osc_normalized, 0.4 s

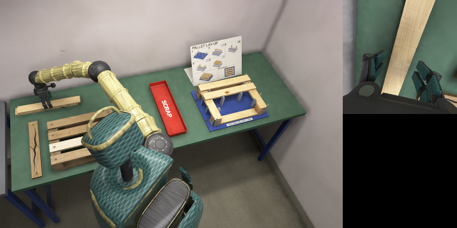R 973 -224 54, -1 -1 -100, -80 60 0, 78. Base. Camera -278 295 1568, 29 -51 -81, -81 -58 7

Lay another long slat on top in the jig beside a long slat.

[-0.001, 0.000, -0.089, 0.000, 0.000, 0.000, -0.39, 0.000, 0.000, 0.000]
